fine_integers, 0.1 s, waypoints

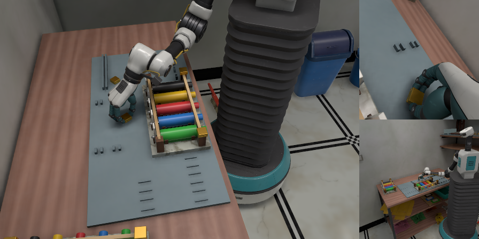R 519 -400 852, 0 0 -100, 86 -50 0, 24, tips 15 27 124, 24 66 125, 7 67 125, -10 40 60, -21 39 55. Base. Camera 1144 32 1621, -64 -24 -73, -34 94 -1
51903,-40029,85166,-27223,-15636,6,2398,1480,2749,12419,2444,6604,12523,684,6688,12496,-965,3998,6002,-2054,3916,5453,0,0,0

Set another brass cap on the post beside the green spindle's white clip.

52413,-39177,89064,-27140,-15816,-1,921,1709,5229,11532,2200,5282,12120,598,5524,12030,-978,4016,5880,-2064,3915,5328,-4,75,1
